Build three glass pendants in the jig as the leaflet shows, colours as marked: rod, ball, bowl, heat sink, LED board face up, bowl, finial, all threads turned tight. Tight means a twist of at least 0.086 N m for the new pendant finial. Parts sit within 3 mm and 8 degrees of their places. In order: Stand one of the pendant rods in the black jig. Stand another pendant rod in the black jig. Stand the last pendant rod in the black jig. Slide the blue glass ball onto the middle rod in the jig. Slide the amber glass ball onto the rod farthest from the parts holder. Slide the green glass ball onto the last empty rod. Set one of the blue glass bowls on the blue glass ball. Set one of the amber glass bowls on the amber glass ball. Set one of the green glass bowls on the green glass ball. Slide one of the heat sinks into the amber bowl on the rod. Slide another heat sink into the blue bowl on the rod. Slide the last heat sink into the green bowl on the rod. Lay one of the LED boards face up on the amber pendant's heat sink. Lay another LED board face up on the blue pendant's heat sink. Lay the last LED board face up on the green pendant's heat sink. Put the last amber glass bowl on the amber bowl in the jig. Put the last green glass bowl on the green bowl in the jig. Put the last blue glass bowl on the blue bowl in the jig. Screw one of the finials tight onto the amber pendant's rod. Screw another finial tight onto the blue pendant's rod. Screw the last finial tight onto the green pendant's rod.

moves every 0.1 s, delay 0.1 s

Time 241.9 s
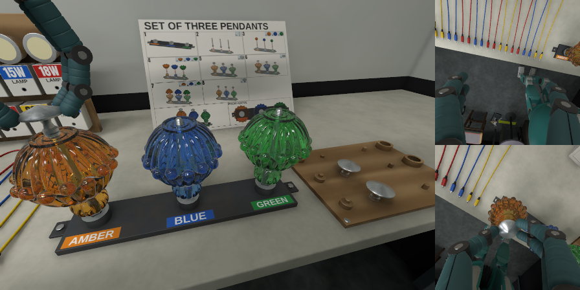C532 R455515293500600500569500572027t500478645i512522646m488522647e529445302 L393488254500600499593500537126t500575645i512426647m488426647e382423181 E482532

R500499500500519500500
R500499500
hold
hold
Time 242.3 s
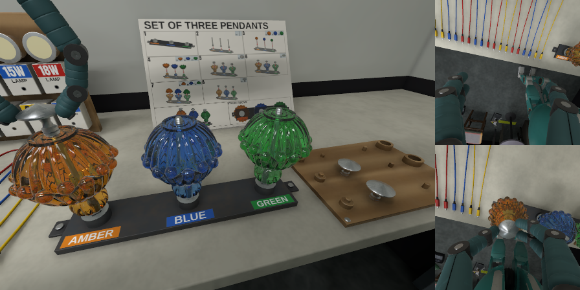C532 R455514293500600500587500550027t500478645i512521646m488522647e528442301 L393488254500600499593500537126t500575645i512426647m488426647e382423181 E482532

R500499500500507500500
R500499500500512500500
R500499500501509499500
Rt500516494i500489496
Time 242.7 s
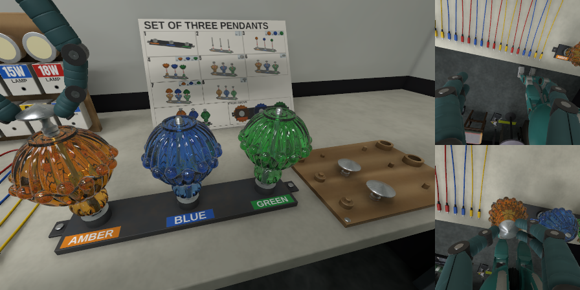C532 R455514293499600500590501543026t500478645i512520646m488522647e529442301 L393488254500600499593500537126t500575645i512426647m488426647e382423181 E482532

Rt500509497i500493498m500489497
R500503500i500492498
R500503500500500500500t500510497
Rt500504499i500497499m500494499
Rt500494501i500506500m500504500
R500503500500499500500t500487502i500512501m500510501
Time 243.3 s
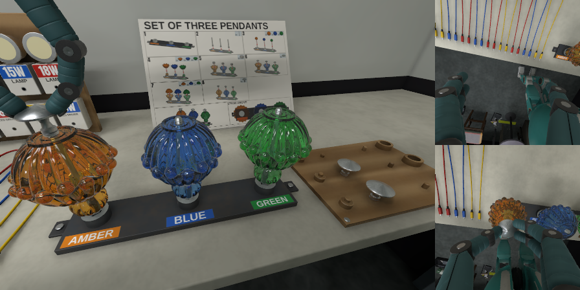C532 R455514293500600500592500540017t500483643i512517646m488518646e528442301 L393488254500600499593500537126t500575645i512426647m488426647e382423181 E482532

R500503500500497500500t500486502i500513501m500512501
R500503499500487500500t500487502m500512501
R500501499500476500500t500494500i500504500m500505500
R500500499500464500500t500499500m500501500
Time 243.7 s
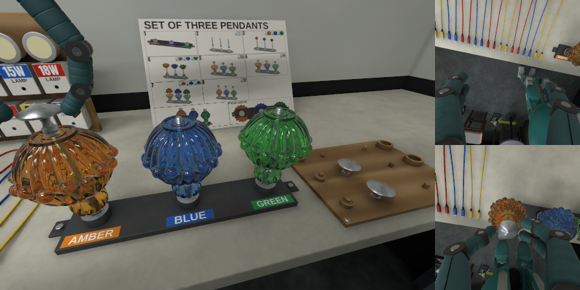C532 R455514293500600500588500547042t500470645i512528646m488529646e528442301 L393488254500600499593500537126t500575645i512426647m488426647e382423181 E482532

R500500499500456500500m500499500
R501500499500453500500t500502500e501505501
R501500500500452500500
R501499500500451500500
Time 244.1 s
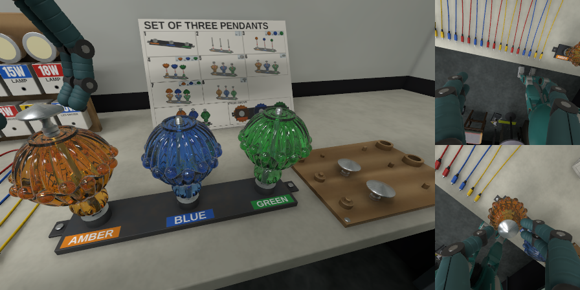C532 R455515293500600500546500589044t500469645i512530646m488530646e529446302 L393488254500600499593500537126t500575645i512426647m488426647e382423181 E482532

R501501499499451500500
R500500500500451500500e501505502
R500500500500453500500
R501500500500460500500
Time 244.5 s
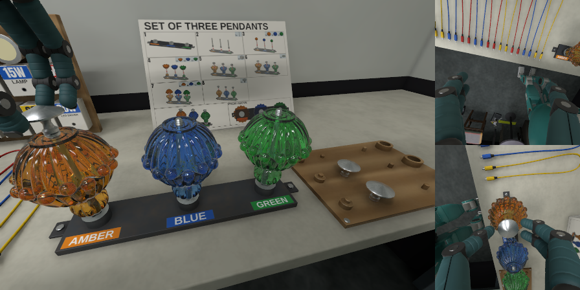C532 R456515293500600500476500597043t500469645i512530646m488530646e529449303 L393488254500600499593500537126t500575645i512426647m488426647e382423181 E482532

R501500500500469500500
R500500500500482500500
hold
R500500500
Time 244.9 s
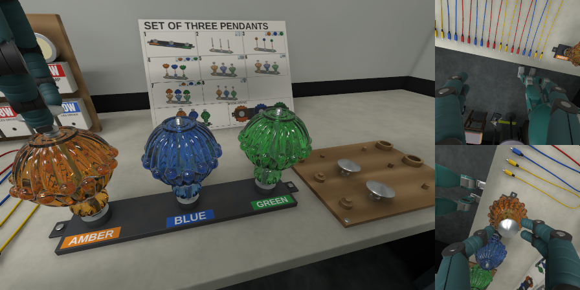C532 R456515293500600500435500576043t500469645i512530646m488530646e530450304 L393488254500600499593500537126t500575645i512426647m488426647e382423181 E482532

hold
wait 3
R500501500
hold
hold
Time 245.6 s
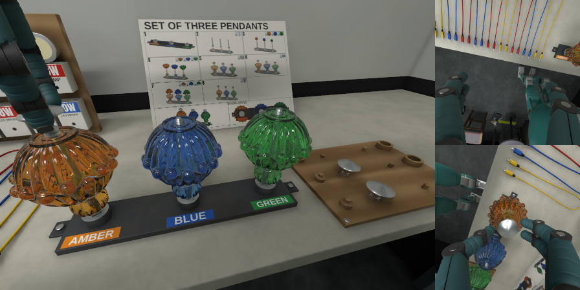C532 R456515293500600500435500576043t500469645i512530646m488530646e530450304 L393488254500600499593500537126t500575645i512426647m488426647e382423181 E482532

hold
Rt500508500i500492500m500492500
R499500499t500512500i500489500m500488500
R499500499500501500500t500512500i500489500m500488500
R500500500500503500500t500501500i500499500m500499500
R500501500500513500500t500507497i500496498m500495498
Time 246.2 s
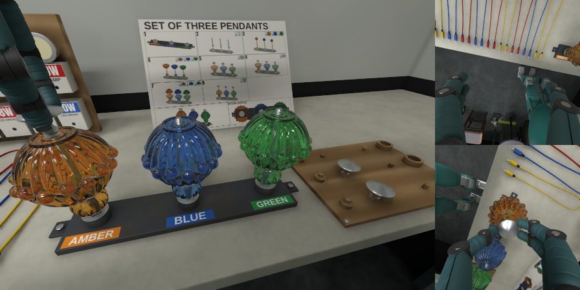C532 R456515293500600500435500576029t500476646i512523647m488523647e529451304 L393488254500600499593500537126t500575645i512426647m488426647e382423181 E482532

R500501500500523500500t500515493i500490496m500489495e499495499
R499500500500529500500t500519492i500488496m500486495
R500500501500531500500t500517493m500485495
R500500501500532500500t500517493i500488496m500482494
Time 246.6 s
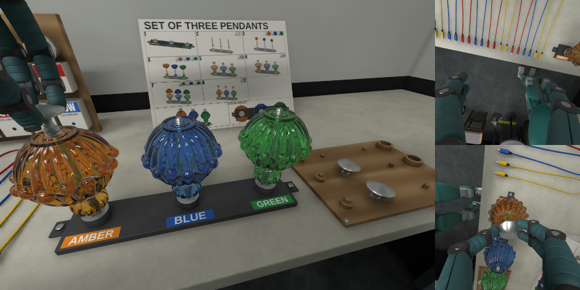C532 R456515293500600500460500592027t500479644i512521646m488524647e529449303 L393488254500600499593500537126t500575645i512426647m488426647e382423181 E482532

R500501501500532500500t500516494m500481494
R501503501500533499500t500511497i500493498m500487496e499494498
R501503500500532499500t500507499i500498500m500491498
R501503500501526500500t500503500i500503501m500494499
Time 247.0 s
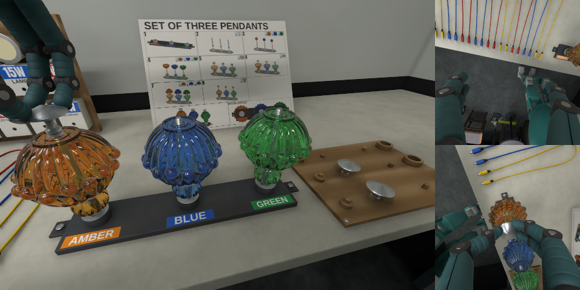C532 R455514293500600500506500600016t500484642i512514644m488522646e529447303 L393488254500600499593500537126t500575645i512426647m488426647e382423181 E482532

R501504500500518500500t500501500m500494499
R501505500500510500500i500502501
Rt500503499m500494499
Rt500505499i500497500m500492500
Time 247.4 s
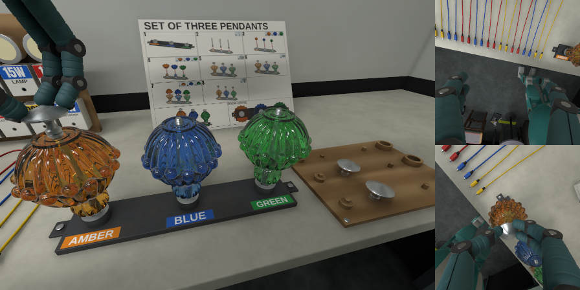C532 R455514293500600501533500594017t500484643i512516645m488521645e529446302 L393488254500600499593500537126t500575645i512426647m488426647e382423181 E482532

Rt500506498i500497499m500492499
R501505499499501500500
R501505499499509500500t500508497i500497499m500491498
R501505499499518499500
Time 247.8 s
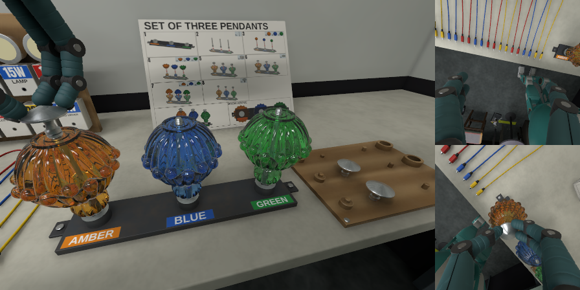C532 R455514293499600501536500593016t500484643i512514645m488520645e529446302 L393488254500600499593500537126t500575645i512426647m488426647e382423181 E482532

R501505500499523499500t500509497i500497499m500489498
R501505499500523500500
R501505499500514500500t500511496i500497499m500488497
R501506499499505500500i500497499
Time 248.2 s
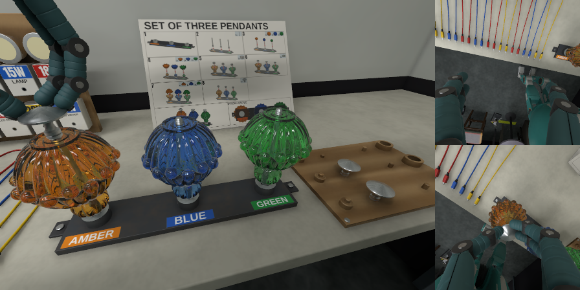C532 R455514293500600501562499578013t500485643i512511644m488520645e528445302 L393488254500600499593500537126t500575645i512426647m488426647e382423181 E482532

Rt500511495m500487497
Rt500512495i500498499m500486497
R501506499500502500500i500498499m500486496
R501506499500508500500
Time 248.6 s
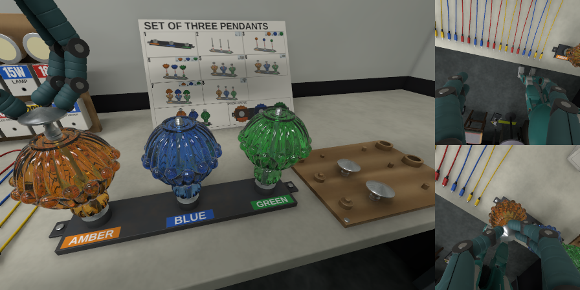C532 R455514293500600501564500577012t500485643i512508643m488521645e528445302 L393488254500600499593500537126t500575645i512426647m488426647e382423181 E482532

R501506499499514500500
R501506499499511500500e500498500
Re500499500
hold
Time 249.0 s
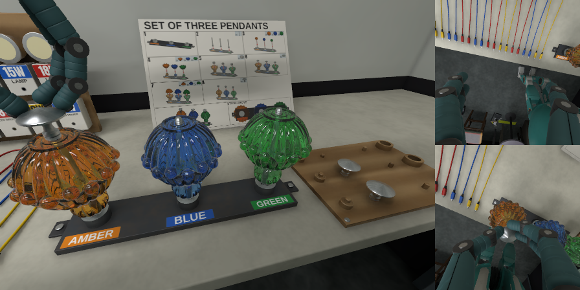C532 R455513294500600501574499567010t500486643i512507642m488520645e528443302 L393488254500600499593500537126t500575645i512426647m488426647e382423181 E482532

hold
R501505498499509500500
R501505498499517500500
R500505498500513500500t500509496i500501501m500487497
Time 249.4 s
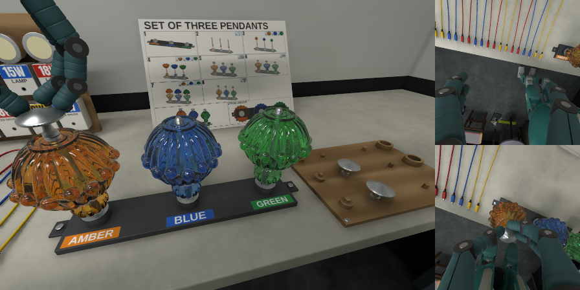C532 R455513293500600500580499560009t500487643i512507642m488520645e528443301 L393488254500600499593500537126t500575645i512426647m488426647e382423181 E482532

R500505498i500501500
Rm500488497
R500505498499500501500t500507496i500501500
Rt500507497i500502501
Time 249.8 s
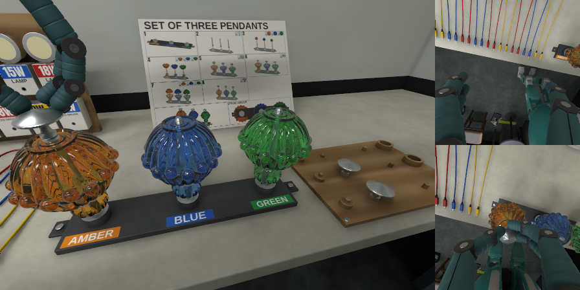C532 R455513294501600501585499553009t500488643i512508642m488520645e528443301 L393488254500600499593500537126t500575645i512426647m488426647e382423181 E482532

R501505498499501500500m500489498
R501505498500508500500i500501500
R500505498500514500500
R500505497499510501500
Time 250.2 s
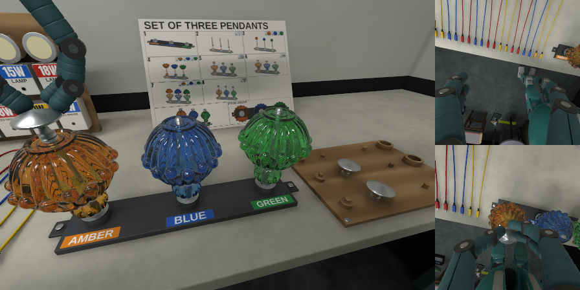C532 R455513294500600501589499546008t500489642i512509643m488519645e528442301 L393488254500600499593500537126t500575645i512426647m488426647e382423181 E482532

Rt500505497
Rt500504498m500491498
Ri500501501
Rt500504498
Rt500498500i500506502m500496500
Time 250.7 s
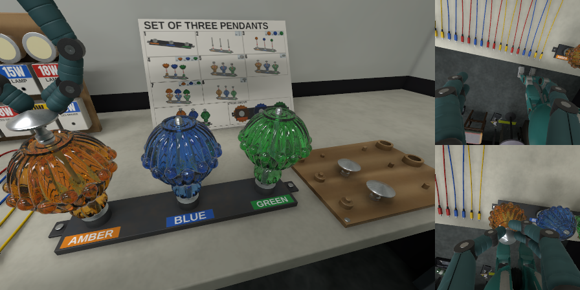C532 R455513294500600501592500540008t500489642i512510643m488518645e528442301 L393488254500600499593500537126t500575645i512426647m488426647e382423181 E482532

Rt500488502i500513503m500505501
R500506497500499500500t500482503i500518503m500511502
R500505497500497500500t500483503i500515502m500513502
R500505497499487500500m500514503
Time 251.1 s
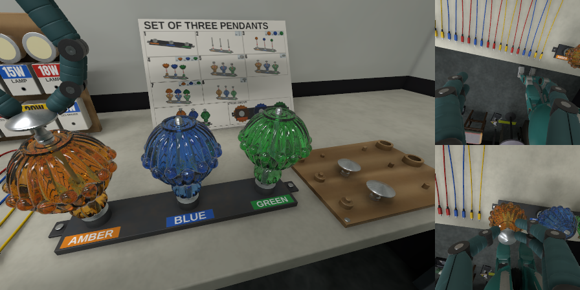C532 R455514294500600501591500541029t500476645i512523646m488520644e528442301 L393488254500600499593500537126t500575645i512426647m488426647e382423181 E482532

R500503499499475500500m500511502
R500500500500464501500t500499500m500502500e501503501
R500500500500456501500m500498500
R501500500500453500500
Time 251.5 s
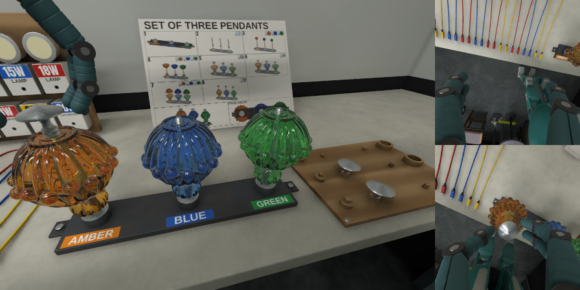C532 R455515293500600500567500574044t500469646i512529647m488532647e528444302 L393488254500600499593500537126t500575645i512426647m488426647e382423180 E482532

R501501500500452500500
R501500499500452500500e501505502
R501501500500452500500
R501500500499452500500
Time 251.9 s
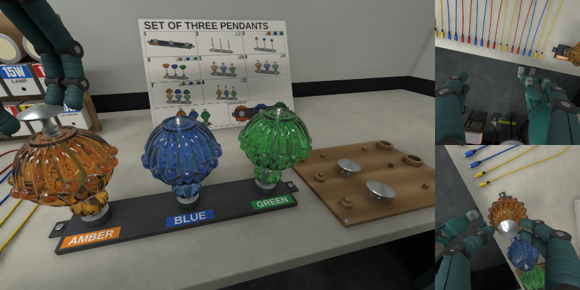C532 R456515293500600501502499600043t500470646i512529647m488530647e529447303 L393488254500600499593500537126t500575645i512426647m488426647e382423181 E482532

R501500500499454500500
R500500500500460500500e500503500
R500501500500469500500
R500501500500483500500
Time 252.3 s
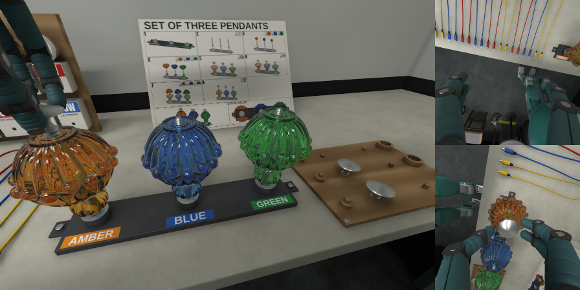C532 R456515293500600500443500582043t500470646i512529647m488530647e530450304 L393488254500600499593500537126t500575645i512426647m488426647e382423181 E482532

R500501500500494500500
R500500500
hold
Rt500504500i500496500m500495500
R500500500500501500500t500512500i500488500m500487500
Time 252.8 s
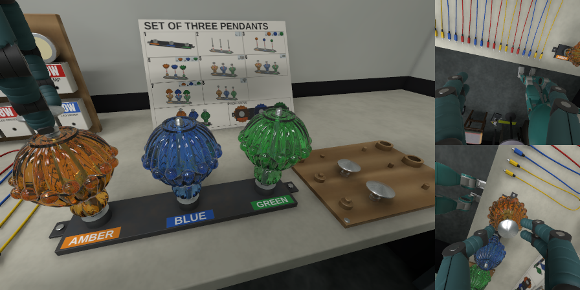C532 R456515293500600500435500576043t500470646i512529647m488530647e530450304 L393488254500600499593500537126t500575645i512426647m488426647e382423181 E482532

Rt500512500i500488500
R500500500500501500500t500502499i500498499m500498499
R500500500500503500500t500507497i500496498m500495497
R500501500500513500500t500514495i500492497m500490496
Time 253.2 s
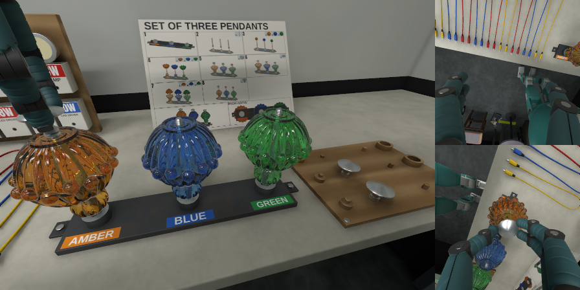C532 R456515293500600500435500576030t500476646i512523647m488523648e530450304 L393488254500600499593500537126t500575645i512426647m488426647e382423181 E482532

R499500500500523500500t500517493i500488496m500487495
R499500500500529500500m500487496
R499500500500531500500t500518493i500487496m500485495e499494498
R500500500500532500500t500516494m500484495
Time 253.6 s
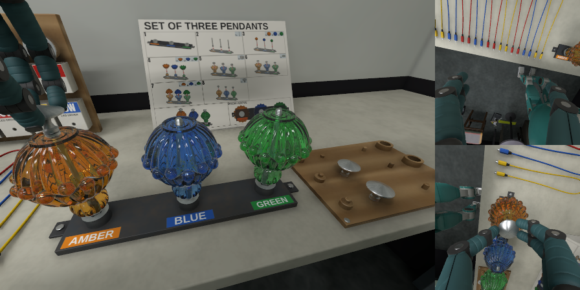C532 R456515293500600500460500592027t500478644i512521646m488523646e529450303 L393488254500600499593500537126t500575645i512426647m488426647e382423181 E482532

R500501501500533500500t500514495i500490497
R501504500500533499500t500509497m500489497
R501504500500532499500t500510497i500494498
R501504500500525500500t500511497i500495498m500488498
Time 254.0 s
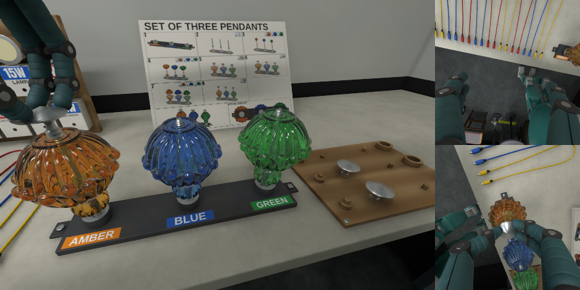C532 R455514293500600500506500600016t500483643i512514645m488520645e529448303 L393488254500600499593500537126t500575645i512426647m488426647e382423181 E482532

R501504500500517500500t500511496i500495498m500488497e500497500
R502505499500509500500t500512495i500495498m500487497
R502505499499504500500
hold
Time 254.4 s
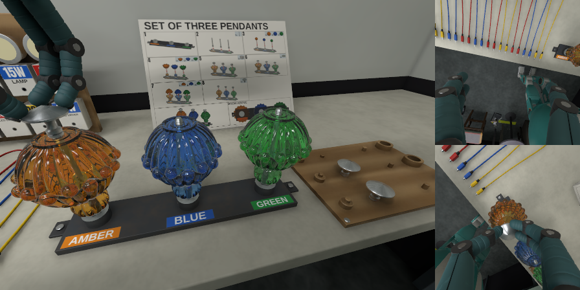C532 R455514293500600501532499595015t500484643i512512644m488520645e529446302 L393488254500600499593500537126t500575645i512426647m488426647e382423181 E482532

hold
R501505499499510499500
R501505499499518499500
R501505499500514500500
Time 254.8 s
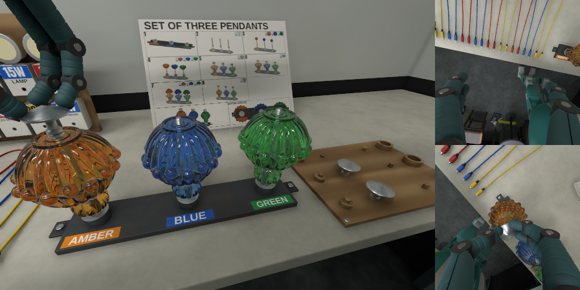C532 R455514293500600500538500592013t500485643i512510643m488520645e529445302 L393488254500600499593500537126t500575645i512426647m488426647e382423181 E482532

Rt500512495m500486496
R502505499499501500500
hold
R502505499499502500500
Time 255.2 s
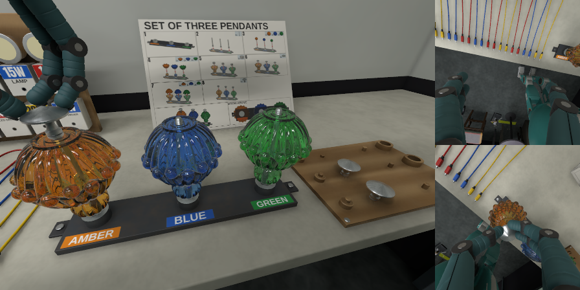C532 R455514293500600501549499587012t500485643i512508642m488520645e528445302 L393488254500600499593500537126t500575645i512426647m488426647e382423181 E482532

R501505499499511500500
R501505499500520500500
R501505499500525500500
R501505499499524500500e499497499
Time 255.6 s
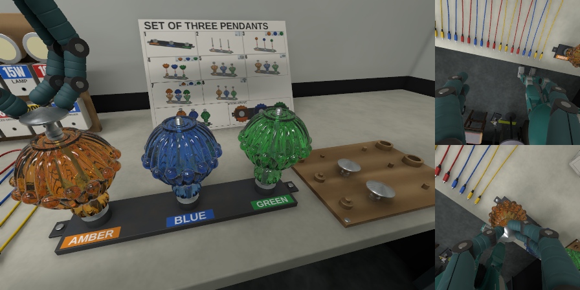C532 R455513293500600501562499578011t500486643i512508642m488520645e528445302 L393488254500600499593500537126t500575645i512426647m488426647e382423181 E482532

R501505499499515500500
Rt500508496
R501505497499501500500
hold
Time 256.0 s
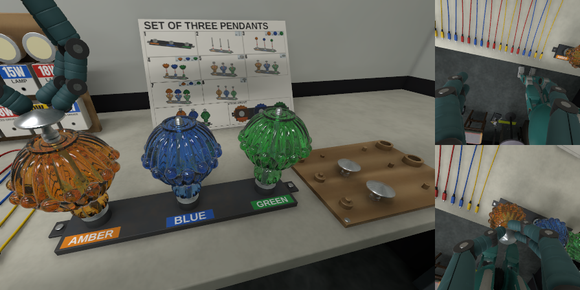C532 R455514294500600501578499562008t500489642i512508642m488519645e528443301 L393488254500600499593500537126t500575645i512426647m488426647e382423181 E482532

R501505497499501500500
R501505497499506500500t500507497m500488497
R501505498499513500500
R500505497499516500500t500506497
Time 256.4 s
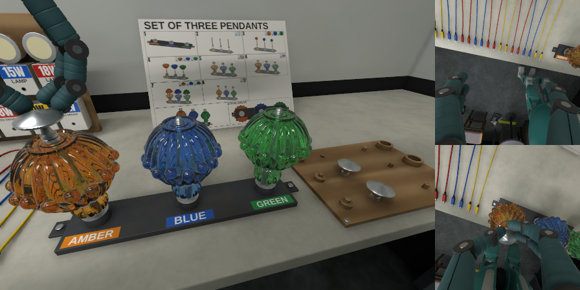C532 R455514294500600501581499558007t500489642i512508642m488519645e528443301 L393488254500600499593500537126t500575645i512426647m488426647e382423181 E482532

R500504497500515500500i500501500
R500504496500509500500t500504499i500499501m500489498
Rt500498502i500503502m500494500
Rt500494504i500506503m500498501
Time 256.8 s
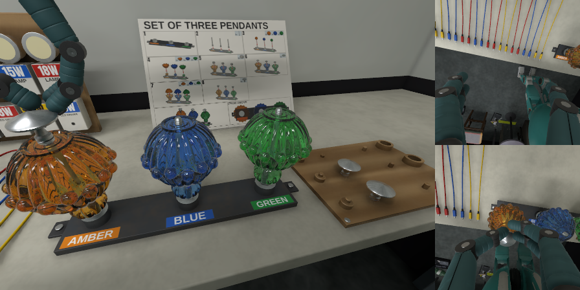C532 R455514294501600501591499541002t500493640i512508642m488515644e528442301 L393488254500600499593500537126t500575645i512426647m488426647e382423180 E482532

R499504495499500500500t500493503
hold
R500504496
Rt500495501i500504501m500503502
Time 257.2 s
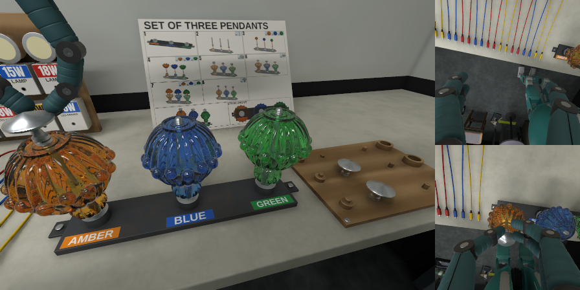C532 R455514294501600501592499540010t500487643i512514645m488514644e528442301 L393488254500600499593500537126t500575645i512426647m488426647e382423180 E482532

Rt500489502i500511501m500510502
R500504496499499500500t500485502i500514501m500515502
R501504496499496500500t500487501i500512501m500515502
R501502498499487501500m500511501
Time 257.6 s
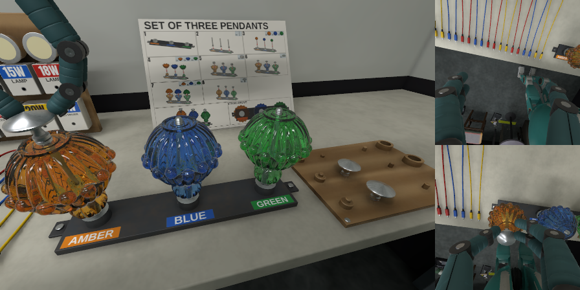C532 R455514294501600500591499540028t500477645i512522646m488522646e528443301 L393488254500600499593500537126t500575645i512426647m488426647e382423181 E482532

R500500500500476501500m500505500
R500500500500464500500m500501500
R500500500500456500500m500499500e500505501
R501501500500453500500
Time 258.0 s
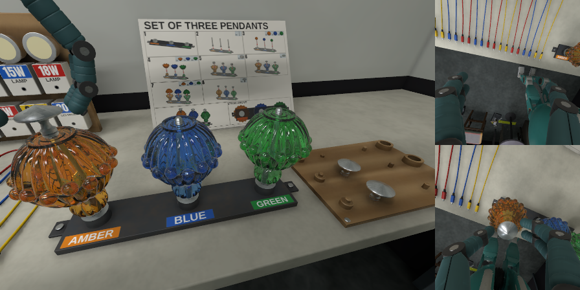C532 R455514293500600500573500568043t500469645i512529647m488531647e528445302 L393488254500600499593500537126t500575645i512426647m488426647e382423181 E482532

R501501500500452500500m500499500
R501501500499452500500
R500501500499452500500e501505502
R500500500500452500500
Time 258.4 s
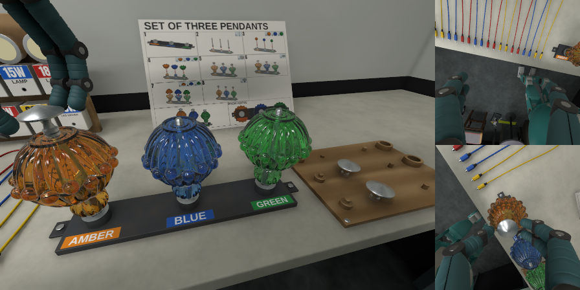C532 R456515293500600500511500599043t500469645i512529647m488530647e529448303 L393488254500600499593500537126t500575645i512426647m488426647e382423181 E482532

R501500500500453500500
R501500500500460500500
R501501500500470500500
R500501499500483500500
